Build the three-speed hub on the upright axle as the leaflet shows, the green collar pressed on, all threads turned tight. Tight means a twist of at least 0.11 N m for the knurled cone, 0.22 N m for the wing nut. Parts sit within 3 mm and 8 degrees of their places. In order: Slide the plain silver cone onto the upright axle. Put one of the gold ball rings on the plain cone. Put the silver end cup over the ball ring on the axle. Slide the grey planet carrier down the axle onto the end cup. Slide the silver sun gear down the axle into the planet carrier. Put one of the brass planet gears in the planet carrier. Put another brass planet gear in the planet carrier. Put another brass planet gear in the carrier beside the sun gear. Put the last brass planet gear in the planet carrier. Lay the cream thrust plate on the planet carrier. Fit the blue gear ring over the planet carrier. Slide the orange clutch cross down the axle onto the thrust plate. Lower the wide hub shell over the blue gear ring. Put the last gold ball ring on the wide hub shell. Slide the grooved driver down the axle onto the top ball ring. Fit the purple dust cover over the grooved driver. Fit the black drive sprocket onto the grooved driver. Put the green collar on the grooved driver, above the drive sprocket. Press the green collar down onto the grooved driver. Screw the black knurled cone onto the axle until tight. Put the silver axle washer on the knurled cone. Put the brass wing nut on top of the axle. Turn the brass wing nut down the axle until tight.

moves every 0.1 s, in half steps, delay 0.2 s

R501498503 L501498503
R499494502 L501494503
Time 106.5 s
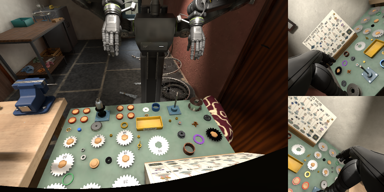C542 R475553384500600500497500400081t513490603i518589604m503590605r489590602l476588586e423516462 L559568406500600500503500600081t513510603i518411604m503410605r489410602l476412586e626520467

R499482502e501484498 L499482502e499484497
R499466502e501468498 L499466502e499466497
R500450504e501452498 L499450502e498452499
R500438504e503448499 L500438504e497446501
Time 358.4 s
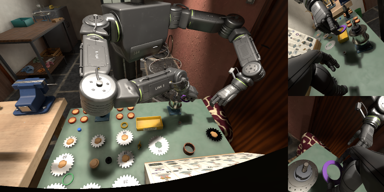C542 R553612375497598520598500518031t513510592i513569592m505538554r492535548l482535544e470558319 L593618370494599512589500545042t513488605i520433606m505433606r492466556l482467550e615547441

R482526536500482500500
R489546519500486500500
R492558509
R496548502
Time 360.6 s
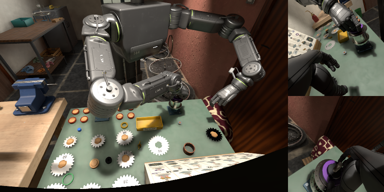C542 R547623386492598519593500537031t513510592i513569592m505538554r492535548l482535544e473565321 L593618370494599512589500545042t513488605i520433606m505433606r492466556l482467550e615547441

Li500499500m500501499
Lt499505501i498493501m499509496
Lt500513501i496485501m499522483
Lt500519499i495481499m499527468
Rt498504499i501495499 Lt500517498i494486497m500519464
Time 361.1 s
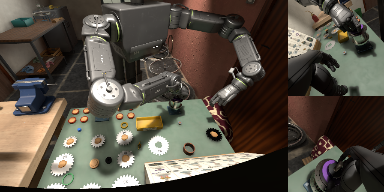C542 R547623386492598519593500537031t513510591i513569592m505538554r492535548l482535544e473565322 L593618370494599512589500545043t513489605i520431606m505436604r492466556l482467550e615547441

Lm501508475
hold
hold
Li500499500m500500499
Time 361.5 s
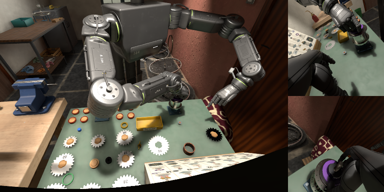C542 R547623386492598519593500537031t512510591i513569592m505538554r492535548l482535544e473565322 L593618370494599512589500545060t512510603i513412604m505463565r492466556l482467550e615547441

Rt500502500i501497500 L497502494500496500500m500500499
Rt501500500i500499500 L497510477502492501500
R498494499t500499500i500501500 L498520455503484502500
R498482496t500498500i500502502 L501530434507474504500
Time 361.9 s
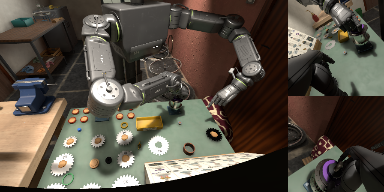C542 R547623386492598519593500537031t512510591i513569592m505538554r492535548l482535544e473565322 L593618369494599512589500546061t512511603i513411604m505463563r492466556l482467550e615547441

R490470485t499497501i499503503 L500538419509468505500
R479464469t500494506i500506507m500499504r500499503l500500501 L501544410509464505500e466534415
R464466451t500499500i500499499m500500505r500499504l501498503 L499548409506462506500
R447474432m500500505r500499503e427448474 L500554412506462506500
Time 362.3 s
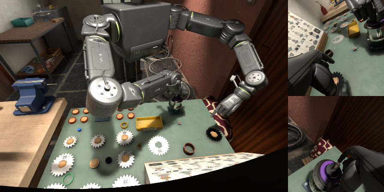C542 R546619384492598519593500537036t512507593i513573596m506537555r492535549l482535544e471562320 L594625356488598516579500561061t512511603i513411604m505463562r492466556l482467550e611553428

R434484418t500503497i500497496m500500505l500499502e409450477 L498554427504466505500
R425494410t500501499r500500502l500500501 L497550450504472505500
R421500408l500500501 L497538473503482502500
R421504408l500500501
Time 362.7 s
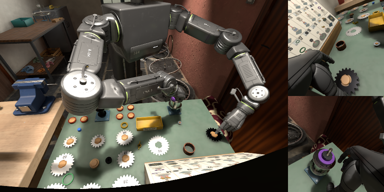C542 R536616370493598519593500537033t512508592i513570593m506537561r492534552l482533547e455554316 L593634342481597517566500576061t512511603i513411604m505463562r492466556l482467550e603561416

R422506411r500500502l500500501
R423508414l500500501 L499500502498498499500
R431508423l500500501
R441506438r500500501l500500501
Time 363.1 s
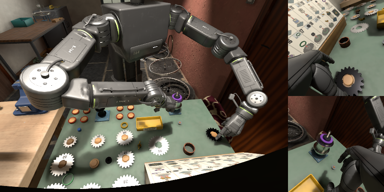C542 R522617354493598519593499536033t513508592i513571593m505537562r492534554l482533548e436550318 L593637341480596517562500578061t512511603i513411604m505463562r492466556l482467550e601563414

R460504458l501500501
hold
R492500493
Rl500500501
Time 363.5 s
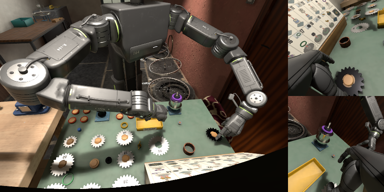C542 R514618346493598520593499537033t513508592i513571593m505537562r492534555l482533549e428549320 L593637341480597516562500578061t512511603i513411604m505463562r492466556l482467550e601563415

hold
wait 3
R501498505 L500498504
hold
hold
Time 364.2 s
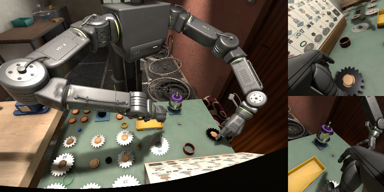C542 R514618345492598519593500537033t513508592i513571593m505537562r492534555l482533550e427549321 L593637341480597516562500578061t512511603i513411604m505463562r492466556l482467550e601563415

hold
R499500502
hold
hold
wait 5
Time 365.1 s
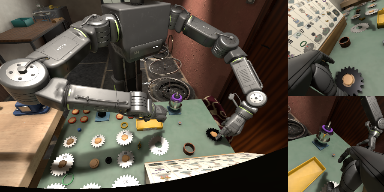C542 R514618346492598519593500537033t513508592i513571593m505537562r492534555l482533550e427549321 L593637341480597516562500578061t512511603i513411604m505463562r492466556l482467550e601563415

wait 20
L495518504
L491538508
L488548509
L490546510
L491540508
L491532508
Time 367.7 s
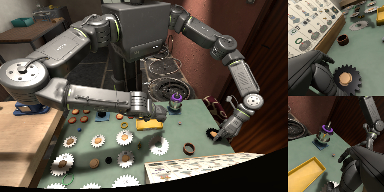C542 R514618346492598519593500537033t513508592i513571593m505537562r492534555l482533550e427549321 L592642342480597516562500578061t512511603i513411604m505463562r492466556l482467550e600566414

L494518506
L497508505
hold
Lt500493501i500506501
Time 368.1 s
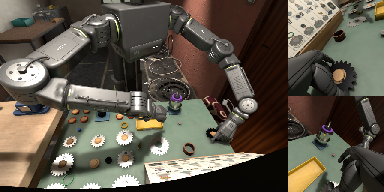C542 R514618346492598519593500537033t513508592i513571593m505537562r492534555l482533550e427549321 L591648343480597516562500578061t512511603i513411604m505463562r492466556l482467550e597570414

Lt500491501i500505501
Lt500491501i500508501
Lt500492501i500508501
Lt500495501i500503501
Lt500493501i500507501r500500499
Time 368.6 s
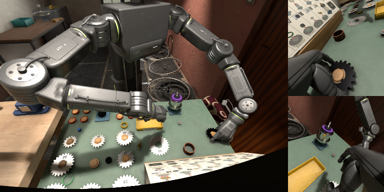C542 R514618346493598519593500537033t513508592i513571593m505537562r492534555l482533550e427549321 L591648343480597516562500578052t513504604i513416605m505463562r492466556l482467550e597570414

Lt500488502i500511502m500500497r500500498l500500498
Lt499486502i500513502r500500497l501500498
Li500513502
Lm500500497r500500498l501499498
Lt500486501r500500498
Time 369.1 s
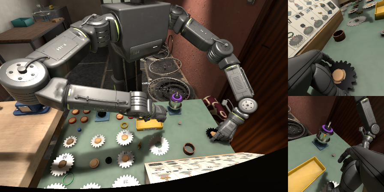C542 R514618346493598519593500537033t513508592i513571593m505537562r492534555l482533550e427549321 L591648343480597516562500578051t513504604i513418605m505463560r492467553l482467548e597570414

hold
Lm500500497r500500498l500500498
hold
Lr500500498l500500498
L499498502m500500498r500500498l500500498
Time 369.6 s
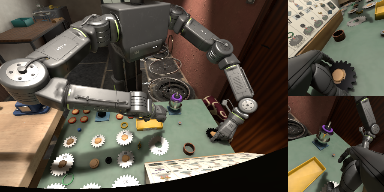C542 R514618346493598519593500537033t513508592i513571593m505537562r492534555l482533550e427549321 L591648343480597516562500578050t513503604i513418605m505463557r492467551l483466546e597570414

L499490502
L497478505
L491464511m500499499r500499499l500499499e525470517
L479452525e539454532
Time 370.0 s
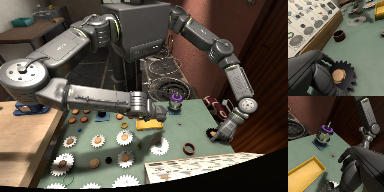C542 R514618346492598519593500537033t513508592i513571593m505537562r492534555l482533550e427549321 L591648343480597516562500578050t513503604i512418605m505463554r492467549l482466543e597570414

L462440542
L444432557500498500500
L433426568500496500500r499499499
L426422575501496503500e542426564
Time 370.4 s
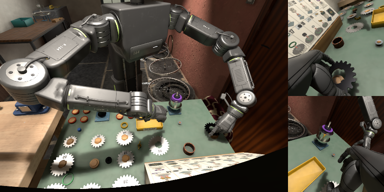C542 R514618346492598519593500537033t513508592i513571593m505537562r492534555l482533550e427549321 L585638348481597516562500579050t513503604i512418605m505462553r492466548l482465543e607559423

L424422576501496503500
L424422576501496503500
L422424575501496503500
L423426578501496503500
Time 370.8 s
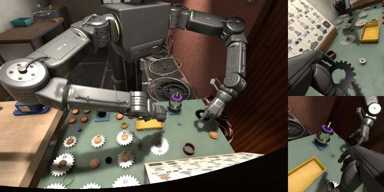C542 R514618346492598519593500537033t513508592i513571593m505537562r492534555l482533550e427550321 L573625361480597515560500580050t513503604i512418605m505462553r491465547l482465543e613546434

L421426577e510438547
L421432577502496501500e508464553
L421440577e505490551
L429460570502496501500
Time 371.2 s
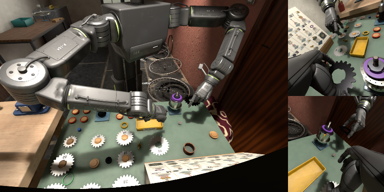C542 R514618346492598519593500537033t513508592i513571593m505537562r492534555l482533550e427549321 L560612374479597514558500582050t513503604i512418605m505462553r491465547l482465543e615535443

L442480556
L457506542
L472530528
L484546516500500500500
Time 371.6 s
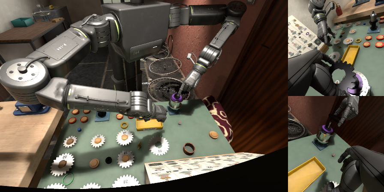C542 R514618346492598519593500537033t513508592i513571593m505537562r492534555l482533550e427550321 L550608384479597514556500583050t513503604i512418605m505462553r491465547l482465543e616535448

L492554507
L496546502
L498528503
hold
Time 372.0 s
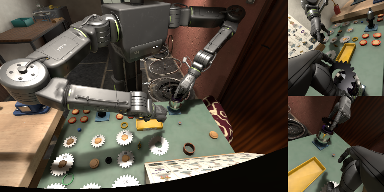C542 R514618346492598519593500537033t513508592i513571593m505537562r492534555l482533550e427550321 L547616386479597515556500583050t513503604i512418605m505462553r491465547l482465543e616541447

hold
hold
L499500502502498504500
L500504500505496507500
L500506500506496506500e500510500
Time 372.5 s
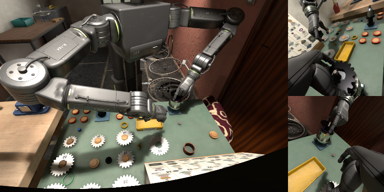C542 R514618346492598519593500537033t513508592i513571593m505537562r492534555l482533550e427550321 L547618386479597515556500583050t513503604i512418605m505462553r491465547l482465543e616542447

L500508500
L499510502502500501500
L499514502
L498516503
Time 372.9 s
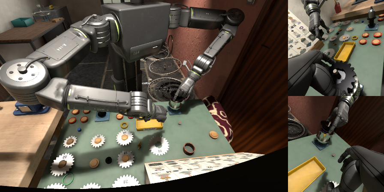C542 R514618346492598519593500537033t513508592i513571593m505537562r492534555l482533550e427550321 L548619386475595517554499584050t513503604i512418605m505462553r491465547l482465543e616543447

L499516502
hold
L499504502
hold
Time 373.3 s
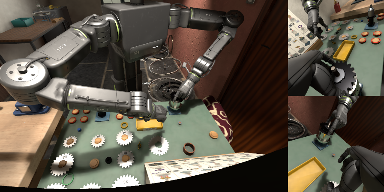C542 R514618346492598519593500537033t513508592i513571593m505537562r492534555l482533550e427550321 L547622386475595517555499584050t513503604i512418605m505462553r491465547l482465543e616545446

hold
hold
hold
L499502502
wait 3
R485504487e489492503 Lt500494501i500506501
R467512469 L499500502t499500500i500501500
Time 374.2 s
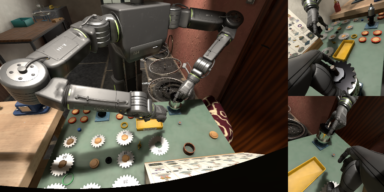C542 R514618346492598519593500537033t513508592i513571593m505537562r492534555l482533550e427550321 L547622386475595517555499584050t513503604i512418605m505462553r491465547l482465543e616545446

R443522446 L501492498t500501500i500499500
R428528433 L507484495t500501500i500499500
R416532421 L523478484498504499500t500502500i500498500
R411534418 L541480468498512496500t500502500i500498500
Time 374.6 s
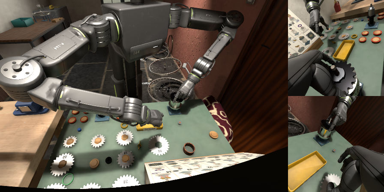C542 R506621338493598519593500537033t513508592i513571593m505537562r492534555l482533550e421549323 L548621386475595517555499584053t513505604i513416605m505462553r491465547l482465543e616544446

R410534416 L564484454495522493500t500506499i500495499m500501503r500501503l500500502
R408534415499502502500 L580490442493530492500i500497499m500500505l500501503
R408534415499506502500 L590492437491536492500m500500505r500501506l500502505
R407532416499510502500 L593494436491538492500m500500505l500501503
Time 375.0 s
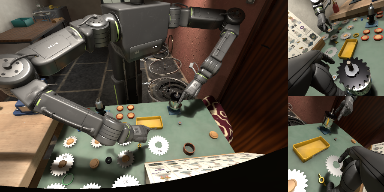C542 R490628323493598520593500536033t513508592i513571593m505537562r492534555l482533550e413550328 L558619378481597518563499578060t513510603i512411604m505463556r491466549l482466544e616542444

R405532420499512502500e485498510 L592496438489538491500m500501504l500500503
R402530422500512500500 L589498443489536491500m500501504r500500502
R398528425498512499500 L575500454490530494500r500500502
R395524430497514501500 L558500467493524496500l501500501
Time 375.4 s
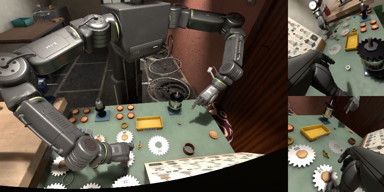C542 R474633309494598521595500530033t513508592i513571593m505537562r492534555l482533550e409550331 L574618367488598515579500561060t513511603i513413604m505463561r491466554l481467548e614547439

R390520439499514502500 L533500482
R385516447499514502500 L516500493498506496500
R381508459499514502500 Ll500500501
R376504470499514502500
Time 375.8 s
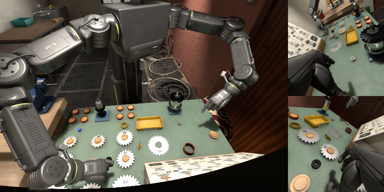C542 R457637298496598521597499523033t513508592i513571593m505537562r492534555l482533550e408551332 L582618362491599514585500553060t513511603i513413604m505464562r491466555l482467549e613549435

R380500479499512502500
R388502486499510502500
R409506493499508502500
R434510499499506502500
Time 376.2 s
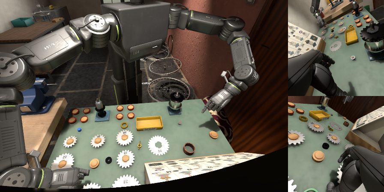C542 R434638292497598521599500514033t513508592i513571593m505537562r492534555l482533550e404551335 L582618362492599513585500553060t513511603i513413604m505464562r491466555l482467550e613549435

R462508501499504502500
hold
hold
hold
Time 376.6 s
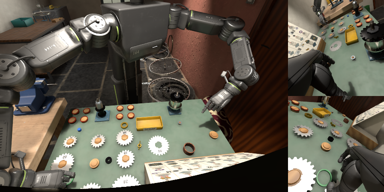C542 R425640292497598521599500511033t513508592i513571593m505537562r492534555l482533550e404552335 L582618362492599513585499553060t513511603i513413604m505464562r491466555l482467550e613549435

hold
hold
hold
L502498504
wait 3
R501518505500504500500
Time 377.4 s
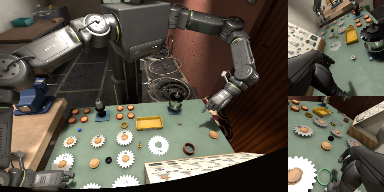C542 R425640292497598521599500511033t513508592i513571593m505537562r492534555l482533550e404552335 L582618362492599513585499553060t513511603i513413604m505464562r491466555l482467550e613549435

R501536510498508499500
R502548513498510499500
R502546513
R500538512500504500500
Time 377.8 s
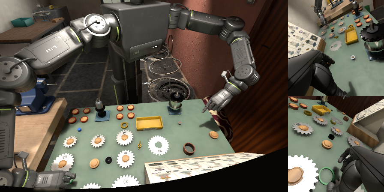C542 R425645293498598521600500508033t513508592i513571593m505537562r492534555l482533550e405555335 L582618362492599513585499553060t513511603i513413604m505464562r491466555l482467550e613549435

R500530512
R500518507
R500508504
hold
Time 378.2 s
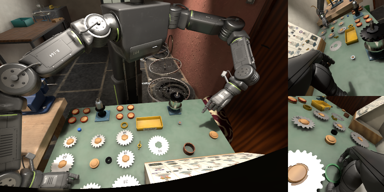C542 R425651294499598521600500506033t513508592i513571593m505537562r492534555l482533550e407558335 L582618362492599513585499553060t513511603i513413604m505464562r491466555l482467550e613549435

Rt500503499i500497499
R501500503t500505499i500495499
hold
Rt500504500i500496500
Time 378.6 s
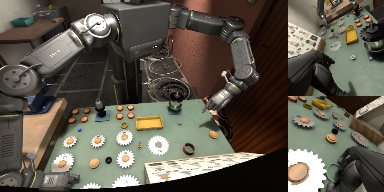C542 R425651294499598521600500506030t513510591i513568592m505537562r492534555l482533550e407559335 L582618362492599513585499553060t513511603i513413604m505464562r491466555l482467550e613549435

Rt501505500i501495500
Ri501495500
Rt500500499i500498499
Rt499503499i500496498m500500499r500500498l500500498
Rm500500497
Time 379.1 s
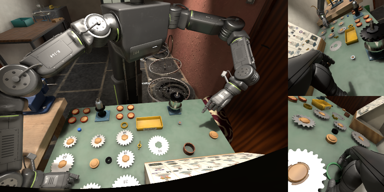C542 R425651294499598521600500506024t514514591i514564592m505537562r492534555l482533550e407559335 L582618362492599513585499553060t513511603i513413604m505464562r491466555l482467550e613549435

Rt500505499r500500497l501500498
Rm500500497l501500498
Rm500500497r500500498
Rr500500498l500500498
